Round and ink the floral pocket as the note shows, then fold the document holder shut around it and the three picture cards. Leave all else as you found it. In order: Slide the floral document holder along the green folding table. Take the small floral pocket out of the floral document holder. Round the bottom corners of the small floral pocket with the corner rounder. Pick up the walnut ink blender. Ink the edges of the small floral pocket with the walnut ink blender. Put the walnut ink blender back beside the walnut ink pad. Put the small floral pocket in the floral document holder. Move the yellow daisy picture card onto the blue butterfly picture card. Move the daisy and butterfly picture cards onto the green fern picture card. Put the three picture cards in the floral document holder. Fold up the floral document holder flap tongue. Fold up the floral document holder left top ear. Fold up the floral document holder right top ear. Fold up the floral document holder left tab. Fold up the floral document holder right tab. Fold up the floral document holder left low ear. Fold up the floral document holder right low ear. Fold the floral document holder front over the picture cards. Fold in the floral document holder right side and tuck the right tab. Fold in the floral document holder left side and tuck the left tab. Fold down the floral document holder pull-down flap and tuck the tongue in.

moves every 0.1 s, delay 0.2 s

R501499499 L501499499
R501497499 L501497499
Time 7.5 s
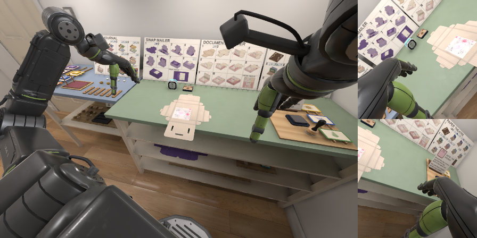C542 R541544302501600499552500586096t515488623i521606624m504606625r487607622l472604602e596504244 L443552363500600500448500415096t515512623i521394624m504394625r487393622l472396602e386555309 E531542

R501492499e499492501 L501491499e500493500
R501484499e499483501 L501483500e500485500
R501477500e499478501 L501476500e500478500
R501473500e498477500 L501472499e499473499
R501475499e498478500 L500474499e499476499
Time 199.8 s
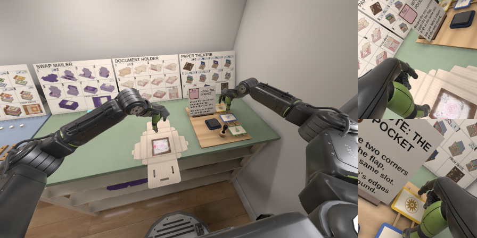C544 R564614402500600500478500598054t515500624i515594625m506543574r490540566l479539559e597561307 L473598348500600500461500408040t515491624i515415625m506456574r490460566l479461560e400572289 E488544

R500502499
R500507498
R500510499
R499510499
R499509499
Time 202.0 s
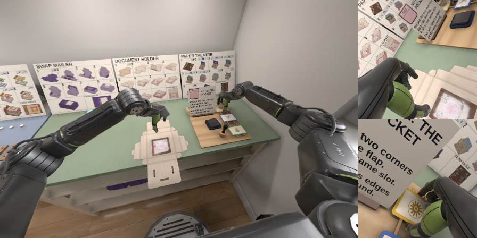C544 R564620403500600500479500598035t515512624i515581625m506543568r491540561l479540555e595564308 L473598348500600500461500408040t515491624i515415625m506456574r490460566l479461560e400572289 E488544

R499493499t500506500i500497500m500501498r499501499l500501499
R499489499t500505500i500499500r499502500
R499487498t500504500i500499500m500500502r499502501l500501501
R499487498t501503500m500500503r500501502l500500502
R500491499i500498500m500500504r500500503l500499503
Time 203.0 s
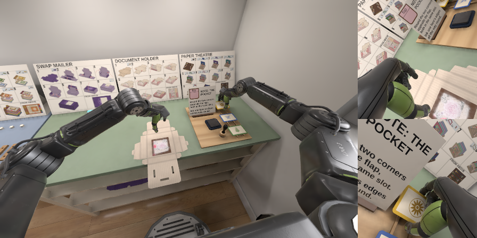C544 R564615403500600500479500598036t515512625i515582625m506544570r490540563l479539556e596562308 L473598348500600500461500408040t515491624i515415625m506456574r490460566l479461560e400572289 E488544

R504498478t500501500
R506498473e521495482
R506498472r500500501l500500501e520494482
R506498473
R505499474t500503500i500498500
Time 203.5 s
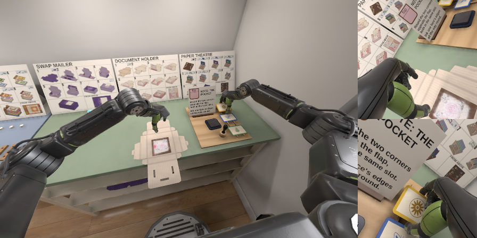C544 R566615395500600500479500598036t515511625i515582625m506544572r490541564l478539558e605560300 L473598348500600500461500408040t515491624i515415625m506456574r490460566l479461560e399572289 E488544

R505500475t500504500i500497500m500500499r500500499l501500499
R505501476t500505500r500500498l501500498
R503505483t500504499m500500498
R501508492t500503499
R500506497t500502500i500498500
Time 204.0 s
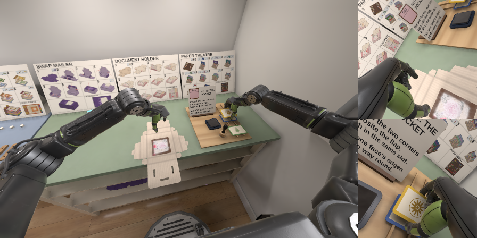C544 R569616382500600500479500598035t515512625i515581625m506544571r490541563l479539557e612559291 L473598348500600500461500408040t515491624i515415625m506456574r490460566l479461560e399572289 E488544

Ri500499500m500500501
R499499499t500502500r500500501l500500501
hold
Rt500501500i500499500
hold
Rt500499500i500501500r500500499l500500499
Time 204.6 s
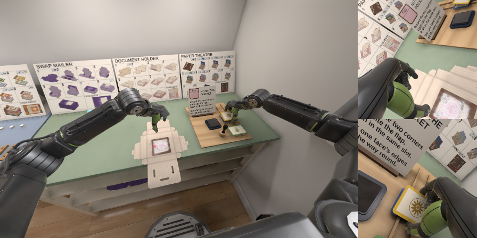C544 R570618381500600500479500598036t515512624i515582625m506544571r490540564l479539558e612559291 L473598348500600500461500408040t515491624i515415625m506456574r490460566l479461560e399572289 E488544

Rt500497500i500503500
Rt500495500i500506500
Rt500489500i500512500m500500501r500500501l500500501
Rt500491500i500509500m500500502r500500502
Rl500500502
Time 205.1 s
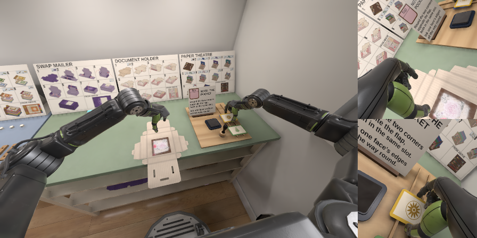C544 R570618381500600500479500598045t515506625i515589625m506544572r490540563l478539557e612559291 L473598348500600500461500408040t515491624i515415625m506456574r490460566l479461560e399572289 E488544

Rm500500502r500500502
Rl501500501
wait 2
R499502499
R499505500
R500504499
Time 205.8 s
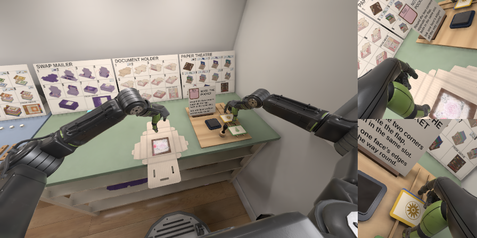C544 R570618381500600500479500598054t515500624i515594625m506544574r490540566l479539559e612559291 L473598348500600500461500408040t515491624i515415625m506456574r490460566l479461560e399572289 E488544

R500500499
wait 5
R499498499
hold
hold
Rt500511500i500489500
Rt500504501i500495501m500500499
Rt500503500i500496500m500499500
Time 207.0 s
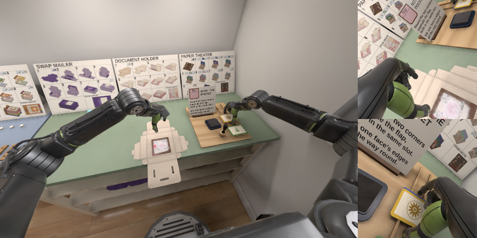C544 R570620381500600500479500598053t515500624i515593625m506544574r490540566l479539559e612560291 L473598348500600500461500408040t515491624i515415625m506456574r490460566l479461560e399572289 E488544

Rt500502500i500496500m500499500
Rt500501499i500498499m500500501
Rt500502500i500497500
Rt500503500i500498500
Rt501500500i500499500
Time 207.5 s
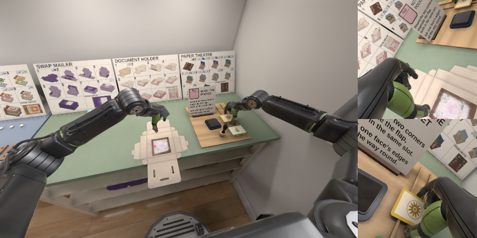C544 R570620381500600500479500598042t515507624i515585625m506543574r490540566l479539559e612560291 L473598348500600500461500408040t515491624i515415625m506456574r490460566l479461560e399572289 E488544

Rt500504500i500495500m500500499r500500499
Rt501508500i501490500m500500497r500500497l500500497
Rt500509500i501491500
Rt500509500m500500497r500500497
Ri500492499m500500497r500500497l501501498
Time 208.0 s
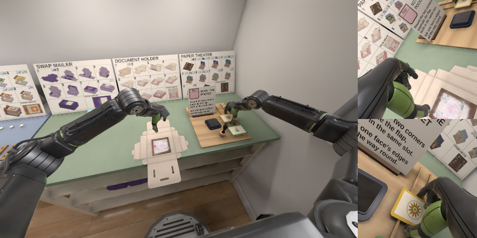C544 R570620381500600500479500598040t515507625i515582626m506544572r490540563l479539557e612560291 L473598348500600500461500408040t515491624i515415625m506456574r490460566l479461560e399572289 E488544

Rm500500497l501501498
Rm500500497r500500497l501501498
R499495499t501510500m500500497r500500497l500500498
R499490499
R500487494m500500497r500501498l500500498
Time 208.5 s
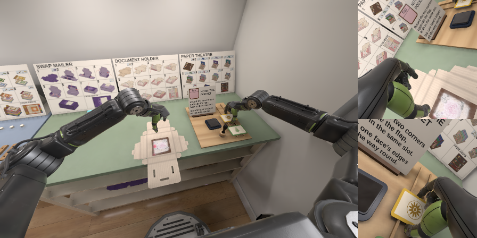C544 R570619381500600500479500598040t515508625i515582625m506544568r490540559l479540554e612560291 L473598348500600500461500408040t515491624i515415625m506456574r490460566l479461560e399572289 E488544

R501488486
R503491478i501492500m500500497r499501498l500501498
R505495473
R505498470
R505499469t500509500m500501499r500502499l500501500
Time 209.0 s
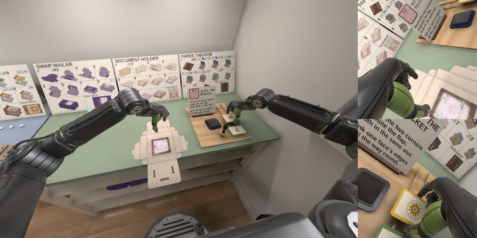C544 R571615373500600500479500598040t515508625i515583625m506544564r490541557l478541551e617557285 L473598348500600500461500408040t515491624i515415625m506456574r490460566l479461560e399572289 E488544

R504499470
R504500470500500499500
R504502476
R502507484
R500508492
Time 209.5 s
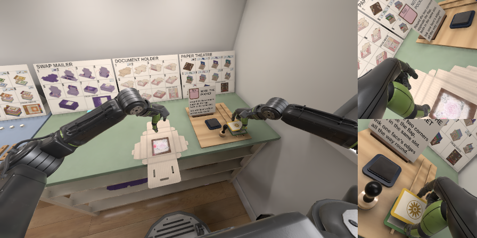C544 R574615358501600501479499598040t515508625i515583625m506545563r490543556l478542551e622553273 L473598348500600500461500408040t515491624i515415625m506456574r490460566l479461560e399572289 E488544

R499504497
hold
hold
Rt500506500i501493500
Rt500502500i500498500
Rt500499500i500501500
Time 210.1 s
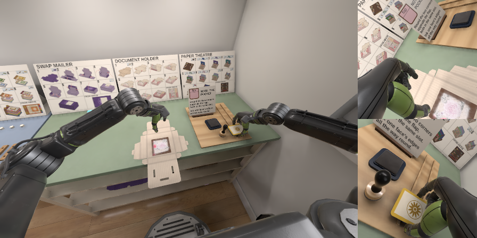C544 R574618356501600500479500598041t515508625i515583625m506545563r490543556l478542551e623553272 L473598348500600500461500408040t515491624i515415625m506456574r490460566l479461560e399572289 E488544

Rt500497500i500503500
Rt500495500i500505500
Rt500491500i500510500m500499505r500498504l501498503
Rt500495500i500508500m500498507r500499504l500499503
Ri500504500m500499509r500498507l500499504
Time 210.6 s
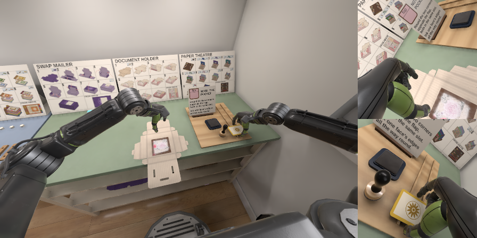C544 R574618356501600500479500598050t515502625i515589626m506544564r490542557l478542552e623553272 L473598348500600500461500408040t515491624i515415625m506456574r490460566l479461560e399572289 E488544

Rm500500506l500499502
Rm500501504r500500503l500500502
Rr500500502l501499504
Rr500500502l501499503
Rm500500501l501499503
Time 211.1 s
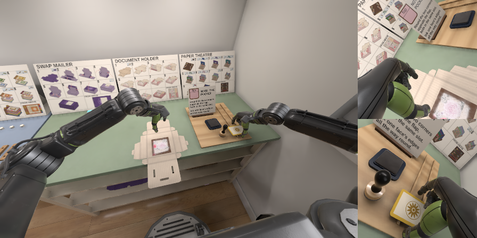C544 R574618356501600500479500598053t515500625i515593626m506544573r490541564l478540557e623553272 L473598348500600500461500408040t515491624i515415625m506456574r490460566l479461560e399572289 E488544

R500499499r500500502
R500503498r500500501l500500501
R500507498
R500505498500500501500
hold
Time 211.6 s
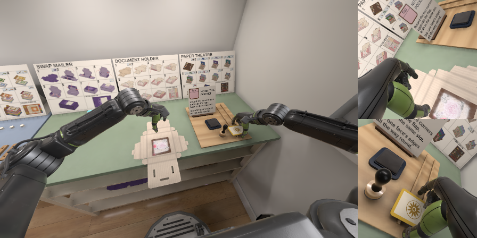C544 R574620356501600500479500598053t515500625i515593626m506544574r490541566l479539560e623554272 L473598348500600500461500408040t515491624i515415625m506456574r490460566l479461560e399572289 E488544

hold
hold
Rt500509500i500489500
hold
Rt500509500i500497500
Rt500502500i500498500
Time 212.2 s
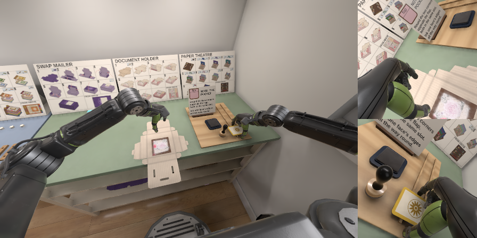C544 R574620356500600500479500598044t515505625i515585626m506544574r490541566l479539560e623554271 L473598348500600500461500408040t515491624i515415625m506456574r490460566l479461560e399572289 E488544

Rt500499500
Rt500503500i500493500m500500498r500500499l500500499
Rt501506500i501491500m500500497r500500497l501500497
Rt501507500m500500497
Rt501508499i501492499m500500497r500500497l501501497
Rm500500497r500500497l501500497
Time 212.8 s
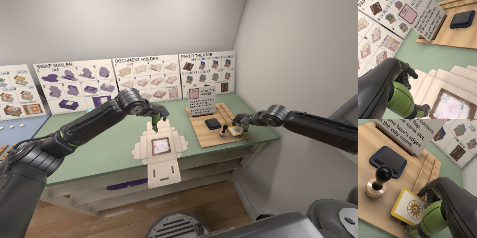C544 R574620356500600500479500598041t515507625i515582626m506544572r490541564l479539558e623554271 L473598348500600500461500408040t515491624i515415625m506456574r490460566l479461560e399572289 E488544

Rt500509499i500492499m500500497
Rt500510500i500491500m500500497r500500497l500500498
Rt499507500i500494500m500500497r500500497l500500498
R499495499t499504500i500497500r500501498l500501499
R499490499t500503500i500498500m500501500r499501500l500501500
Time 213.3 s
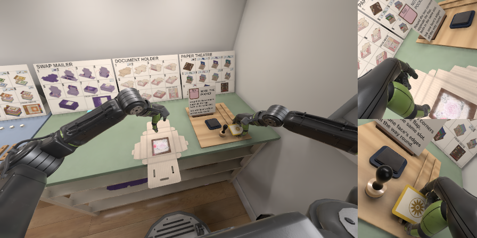C544 R574620356500600500479500598035t515511624i515578625m506544567r490540560l479539554e623554271 L473598348500600500461500408040t515491624i515415625m506456574r490460566l479461560e399572289 E488544

R500485499t501502500m500500502r499501502l500500502
R499483499500501499500i500499500m500500503r500500503
R499487499t500502500m500499503l500499503
R499493499500500500500m500500503r500500502
R500497499r500500502l500500502
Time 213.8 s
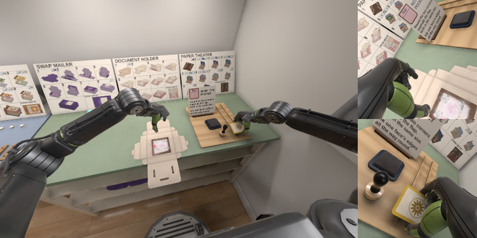C544 R574614356500600500480500598036t515510624i515578625m506544569r490541561l479540555e623553271 L473598348500600500461500408040t515491624i515415625m506456574r490460566l479461560e399572289 E488544

Rt500502500m500500502
Ri500499500
Rr500500501l501500501
R499502499m500500501
R499507499501500500500
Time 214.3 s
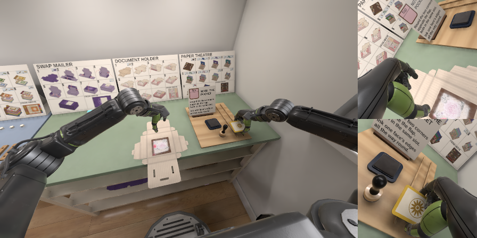C544 R574614356500600500479500598036t515510624i515579625m506543572r490541564l479539558e623553270 L473598348500600500461500408040t515491624i515415625m506456574r490460566l479461560e399572289 E488544

R499512499t500501500
R499513498502500500500
R499510498i500499500
Rt500501500i500501500
R500500499t500498500i500502500
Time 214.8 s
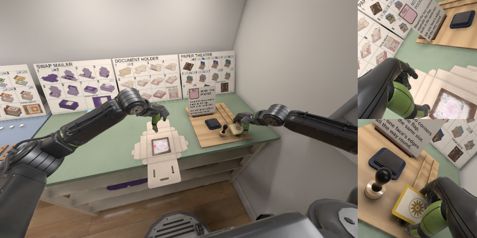C544 R574619356500600502479498598037t515509624i515579625m506544572r490541564l479539558e623553271 L473598348500600500461500408040t515491624i515415625m506456574r490460566l479461560e399572289 E488544

Rt500496500i500504500
Rt500492500i500510500
Rt500495500i500508500m500500501r500500501l500500501
Rt500499500
Rm500500501
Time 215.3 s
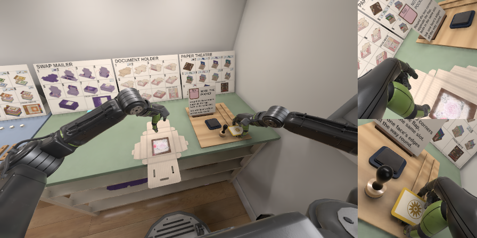C544 R574620356500600502479498598048t515503625i515588625m506543573r490541564l479539558e623553271 L473598348500600500461500408040t515491624i515415625m506456574r490460566l479461560e399572289 E488544

Rm500500501r500499501
Rt500501500
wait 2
Rt500504500i500495500l500500501
hold
Rt500504500i500495500
Rt500504500
Rt500503500i500496500l500500499
Rt500507500i500492500m500500497r500500498l500500497
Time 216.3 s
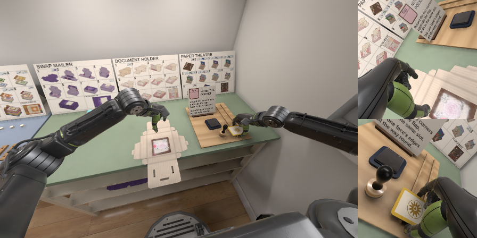C544 R574620356500600502479498598041t515508624i515585625m506543574r490540566l479539560e623553271 L473598348500600500461500408040t515491624i515415625m506456574r490460566l479461560e399572289 E488544

Ri501491500r500500497l501500497
Rt501509500i501491500m500500497r500500497
Rm500500497r500500497l501501498
Rm500500497r500500497l500500498
Rm500500497r500500497l500500498
Rm500500497r500500497l500500498
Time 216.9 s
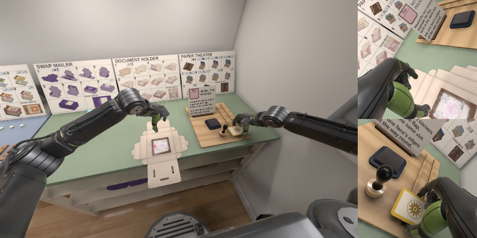C544 R574620356500600502479498598040t515508625i515583626m506544570r490540562l479540556e623553271 L473598348500600500461500408040t515491624i515415625m506456574r490460566l479461560e399572289 E488544

R499493499 L497500497501500500500
R499484499t500509499m500500497r500501497l500501498 L492501494503501500500
R499477499 L488501491504501499500
R498474499 L487501490504501499500
R497471498m500501498r499501499l500501498 L487502490504502500500
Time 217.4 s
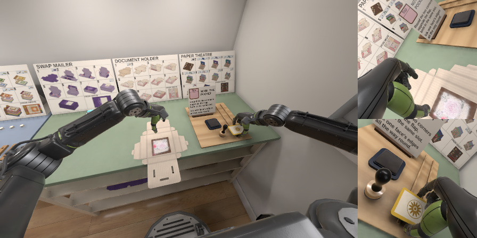C544 R574616356500600502479498598040t515509624i515583626m506544565r491540558l479541553e623552270 L471599347500600503460502408040t515491624i515415625m506456574r490460566l479461560e396573286 E488544

R496467498 L487502491505502500500
R492465498 L488502491505501500500
R487465497t500508500r500502499 L488502490504501499500
R477471494 L487502490504501499500
R465480492 L487502491504502500500
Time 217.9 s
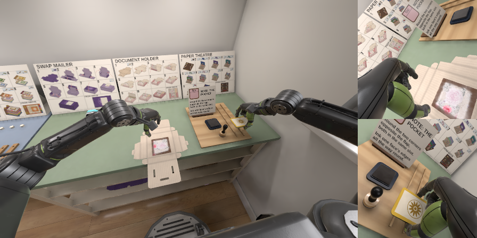C544 R572600356500600502479498598040t515509624i515583626m506545563r490541557l478542551e623551270 L465600342501599511458510410040t515491624i515415625m506456574r490460566l479461560e388576279 E488544

R456489490e491502525 L487502491504502500500
R452496490e489502529 L488502491504501499500
R451499489 L487502491504501499500
R451500488 L487503490504501500500
R451499489 L488501490505502500500
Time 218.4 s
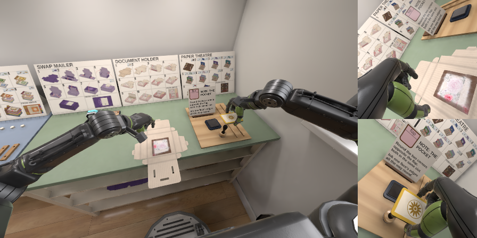C544 R551593352500600502479498598040t515509624i515583626m506545563r490543556l478542551e618553283 L458602338502598518456517412040t515491624i515415625m506456574r490460566l479461560e381578270 E488544

R451501489499500501500 L488502490505502500500
R451504489 L487502491504501500500
R451507489e467505536 L488502491504501499500
R452509490 L488501491505501499500
R453510490 L488502490504502500500
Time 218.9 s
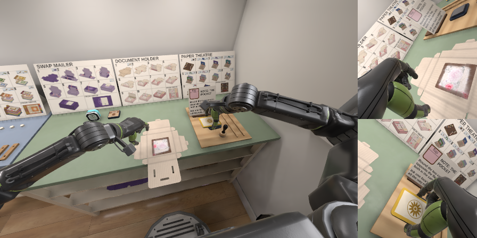C544 R526594346499600501480498598040t515509624i515583626m506545563r490543556l478542551e603557303 L452603334503596526453524415040t515491624i515415625m506456574r490460566l479461560e375578260 E488544

R454512490 L488502490504502500500
R454513490499500500500 L488503491504501499500
R454513490e453508523 L488502491505501500500
R454513490e452508519 L488502491505501500500
R454512490e453507516 L488502491504502500500
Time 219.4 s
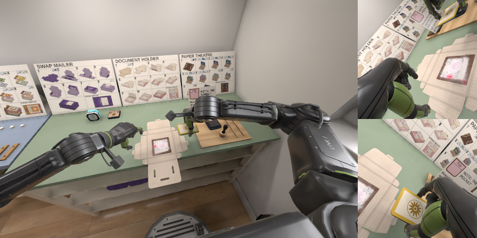C544 R501601341500600500480500598040t515509624i515583626m506545563r490543556l478542551e580562318 L446605330505594534451532419040t515491624i515415625m506456574r490460566l479461560e370577248 E488544

R454513489e451509512 L488502491504502499500
R465510492500500500500 L491502492503501500500
R484504496 L497500496502500500500
R498500499 L501499499
hold
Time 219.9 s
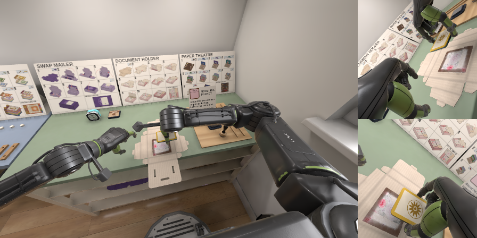C544 R479607337500600500480500598040t515509624i515583626m506545563r490543556l478542551e561565324 L440606326506591540449537422040t515491624i515415625m506456574r490460566l479461560e367574239 E488544

hold
hold
L501499499
R502500499 L502499499
L503499499
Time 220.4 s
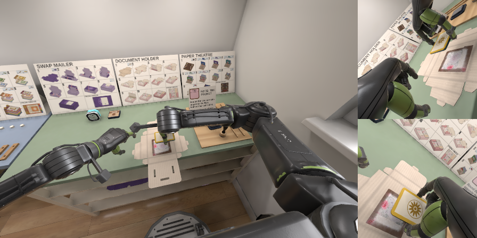C544 R479607337500600500480500598040t515509624i515583626m506545563r490543556l478542551e560565324 L440606326506591541450538422040t515491624i515415625m506456574r490460566l479461560e367574239 E488544

hold
hold
hold
R493509496
R486519494500499500500
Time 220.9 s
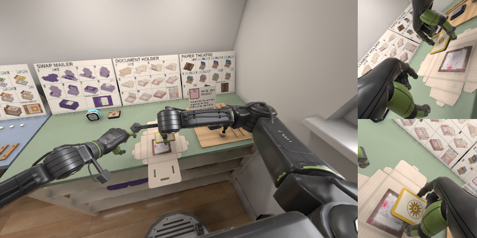C544 R479608337500600500480500598040t515509624i515583626m506545563r490543556l478542551e561565324 L441606326506591540450538422040t515491624i515415625m506456574r490460566l479461560e367575239 E488544

R486523494
R491521495
R496519497
R500516499
R501509499
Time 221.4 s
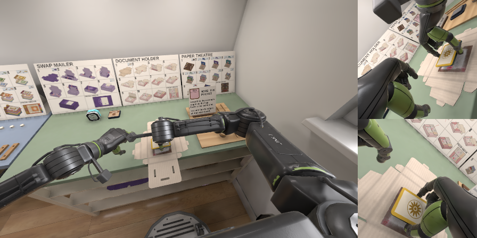C544 R473619335500600500479500598040t515509624i515583626m506545563r490543556l478542551e555572323 L441606326506591540450538422040t515491624i515415625m506456574r490460566l479461560e367575239 E488544

hold
R501499499
hold
Rt501507500i500493499
Rt500502500i500498500
Rt500499500i500501500
Rt500497500i500503500
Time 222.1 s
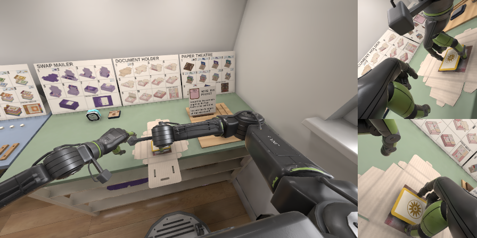C544 R473621335500600500479500598040t515508624i515583625m506545563r490543556l478542551e555573322 L441606326506591540450538422040t515491624i515415625m506456574r490460566l479461560e367575239 E488544

Rt500495500i500505500
Rt500493500i500508500m500499505r500500503l500499504
Rt500495500i500506500m500498507r500499504l500499503
Rt500498500m500499508r500498507l501498506
Rm500500506l500500503
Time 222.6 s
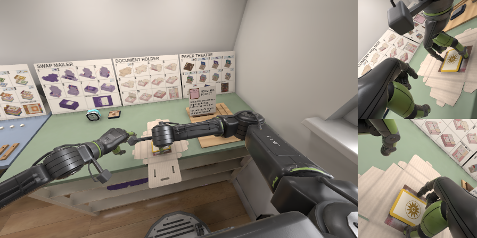C544 R473621335500600500479500598050t515502624i515591626m506544566r490543558l478541553e555573322 L441606326506591540450538422040t515491624i515415625m506456574r490460566l479461560e367575239 E488544

Rm500501504r500500503l500500503
Rr500500502l500500502
Rr500500502
Rm500500501
R502497499t500506500i500496500r500499502l501499502
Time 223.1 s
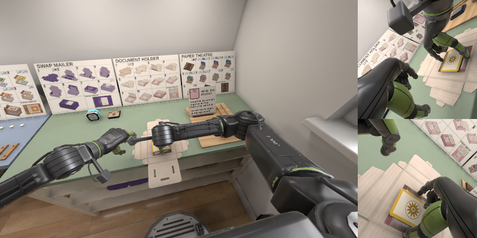C544 R473621335500600500479500598052t515501624i515592626m506544574r490541565l478540558e555573322 L441606326506591540450538422040t515491624i515415625m506456574r490460566l479461560e367575239 E488544

R505487500501497500500e505490502
R510477500503494500500i500496500e513484503
R521478501508487501500t500504500i500496500e532485499
R531485501511480502500t500502500i500498500e552488492
R538489502513477503500t500507500i500494500m500500498r500500498l500501498
R539490501513477503500t500502500i500498500m499500500r500500499l500500499
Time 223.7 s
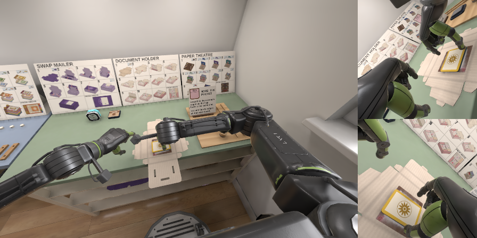C544 R480614335499600508465492593042t515508624i515586626m506544574r490540566l479539560e569567322 L441606326506591540450538422040t515491624i515415625m506456574r490460566l479461560e367575239 E488544

R538491501513477503500t500506500i500494500m500500499r500500498l500500499
R537491501513477503500t500498500i500501500m500500501r500500501l500500501
R538491501513476503500
R536492501513478502500
R522495501508487502500
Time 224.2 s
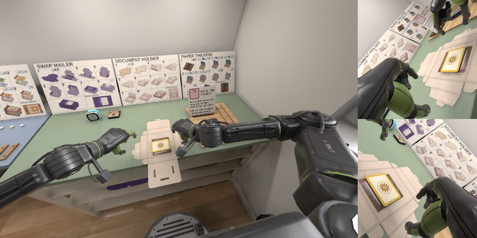C544 R499609337486595529431470566036t515512624i515582626m506544574r490540565l479539559e603562303 L440606326506591541450538422040t515491624i515415625m506456574r490460566l479461560e366575239 E488544

R507498500502495501500
hold
hold
R500499500
hold
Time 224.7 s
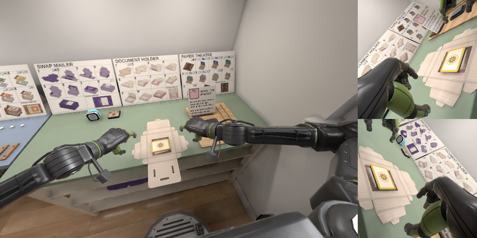C544 R506607338479591534422463550039t515510624i515584626m506544574r490540566l479539559e610560295 L440606326506591540450538422040t515491624i515415625m506456574r490460566l479461560e366575240 E488544

Rt500499500i500501500
Rt500494501i500507501
Rt500490501i500513500
Rt500484499i500518498
Rt500486498i500512498
Rt500488498
